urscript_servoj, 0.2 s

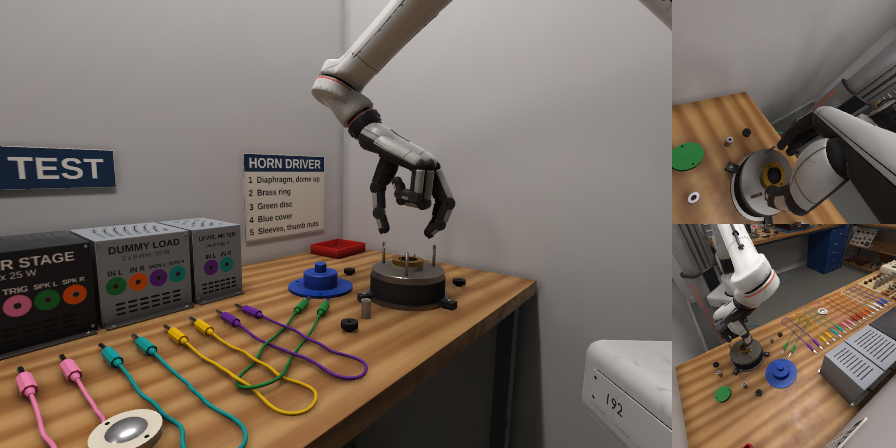R joints 50 31 84 -60 119 110, 314 -449 936, 0 -1 -100, -95 30 0, 66, tips 21 22 177, 34 110 178, 9 110 178, -14 57 94, -31 56 84. Torso joints 465. Base. Camera 422 260 1038, 4 -99 -14, -100 -4 0
servoj([0.8781, 0.5497, 1.4581, -1.0434, 2.0804, 1.9232])
rq_move(131)
set_thumb([0.021, 0.022, 0.177])
set_index([0.034, 0.110, 0.178])
set_middle([0.009, 0.110, 0.178])
set_ring([-0.014, 0.057, 0.094])
set_little([-0.031, 0.056, 0.084])
set_torso([0.465])
set_base([0.000, 0.000, 0.0000])

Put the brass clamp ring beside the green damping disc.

servoj([0.8653, 0.5496, 1.5142, -0.9977, 2.0238, 1.9789])
set_index([0.034, 0.109, 0.178])
set_little([-0.030, 0.056, 0.084])
set_base([0.000, 0.000, 0.0005])
